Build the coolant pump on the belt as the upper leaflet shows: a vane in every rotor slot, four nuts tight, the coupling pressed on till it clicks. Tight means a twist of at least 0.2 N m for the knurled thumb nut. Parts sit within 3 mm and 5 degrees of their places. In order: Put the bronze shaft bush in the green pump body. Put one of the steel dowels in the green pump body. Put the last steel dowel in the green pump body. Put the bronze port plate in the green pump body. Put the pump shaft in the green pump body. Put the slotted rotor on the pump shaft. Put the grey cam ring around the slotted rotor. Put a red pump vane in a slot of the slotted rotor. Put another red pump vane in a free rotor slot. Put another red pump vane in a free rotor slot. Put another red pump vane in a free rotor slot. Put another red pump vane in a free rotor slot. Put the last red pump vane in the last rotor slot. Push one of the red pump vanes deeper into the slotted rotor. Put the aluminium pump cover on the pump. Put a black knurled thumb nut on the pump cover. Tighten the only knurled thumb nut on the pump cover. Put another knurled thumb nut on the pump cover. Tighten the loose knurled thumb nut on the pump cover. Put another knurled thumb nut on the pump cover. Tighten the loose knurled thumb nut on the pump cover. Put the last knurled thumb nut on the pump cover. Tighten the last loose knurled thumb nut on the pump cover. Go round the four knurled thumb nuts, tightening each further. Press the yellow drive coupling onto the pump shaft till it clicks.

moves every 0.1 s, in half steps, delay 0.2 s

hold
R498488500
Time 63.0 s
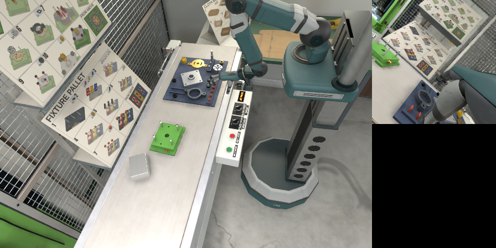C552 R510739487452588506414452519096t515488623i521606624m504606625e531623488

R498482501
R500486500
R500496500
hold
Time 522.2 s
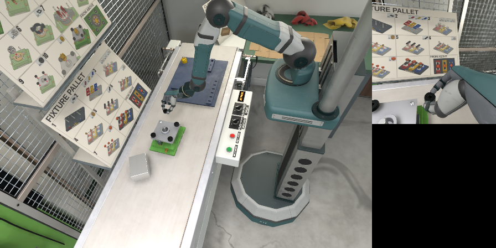C552 R439739453456579458430500572010t515530624i515565625m507545563e512615454

R482512479
R496504493
R500500498500500500500
R502500500
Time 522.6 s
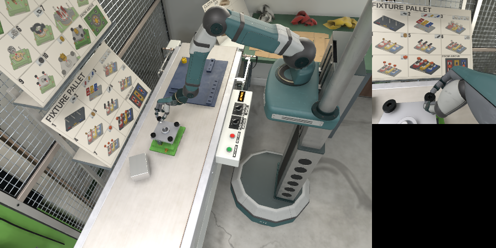C552 R433742445459579455427500568010t515530624i515565625m507545563e509620449

hold
R501508502
R501514502
R502514500
R500510500
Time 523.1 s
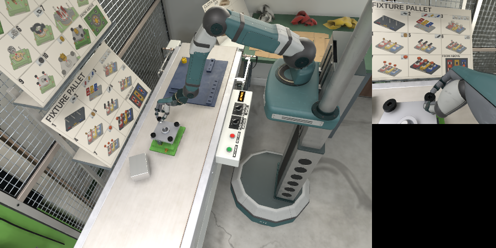C552 R433743446459580455427500568010t515530624i515565625m507545563e508621449

R500506500
hold
hold
hold
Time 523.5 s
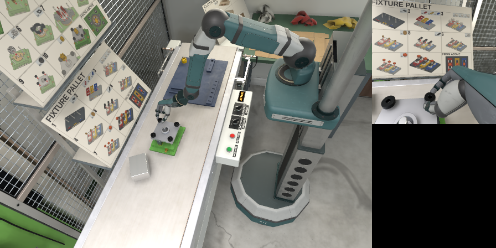C552 R433745445459580455427500568010t515530624i515565625m507545563e507622449

R500502500
R500504500
hold
R502502500
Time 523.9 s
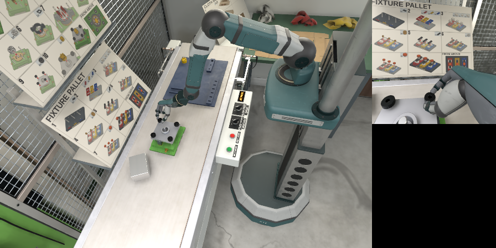C552 R433745445459579455427500568010t515530624i515565625m507545563e507623449

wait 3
Rt500509498i501491498
Rt500503499i500497499
Rt500499500i500501500
Rt500497500i500503500
Rt500495500i500505500
Rt500492500i500507500m500499505
Ri500505500m500499506
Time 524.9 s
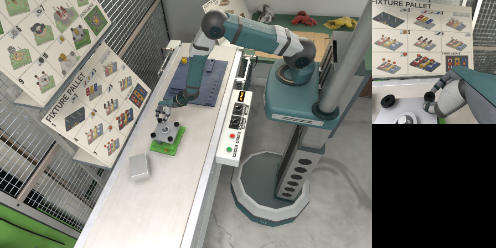C552 R433746446459580455427500568014t516528624i515568625m507545563e507623449

Rm500500507
Rm500500506
R498498501505496495500m500500505
R496498501511490490500
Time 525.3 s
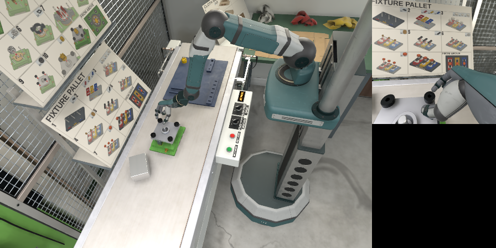C552 R433746446459579455427500568023t516521624i515573625m507544569e507623450

R496498501516486485500m500500502
R496498501519480482500
R494496501521476480500
R494496501523474481500
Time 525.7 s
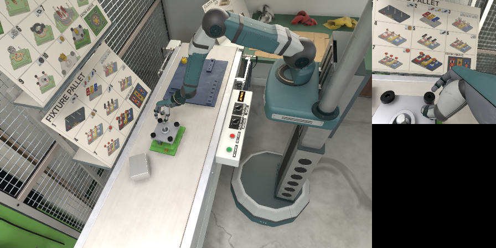C552 R433746446471587460420501560023t516520624i515573625m507544574e508621449

R494496501522474485500
R496498501522472487500
R496498501522472487500
R496498499521472489500
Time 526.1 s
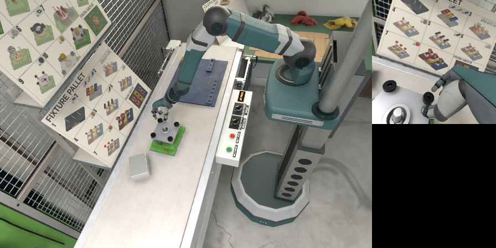C552 R432745446488595471410502545023t516520624i515573625m507544574e509619449

R496500499521470490500
R496500499521470490500
R496500499520468492500
R497498497520470494500
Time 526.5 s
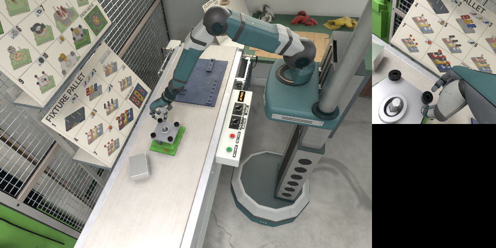C552 R432745447500599485403504525023t516520624i515573625m507544574e509619448

R499500498517472496500
R497500497515478497500
R492500490509486498500
R484500482502492500500
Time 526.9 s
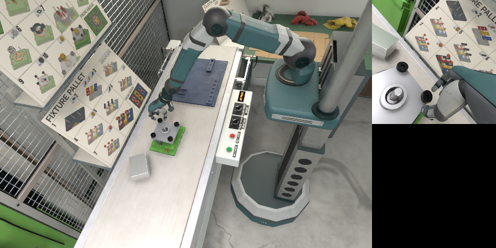C552 R431745447505600499400505506023t516520624i515573625m507544574e509620448

R474498471500494500500
R467498464500494500500t500501500
R461498466500494502500
R460500478t501508500
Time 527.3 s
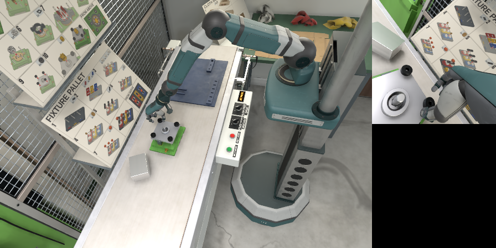C552 R427745442506600500400506500030t515513624i515573625m507544574e507622445

R470500497t499508500
R485500511500502500500t499503500
R498498526500506500500t499500500
R510500535500508500500t500498500
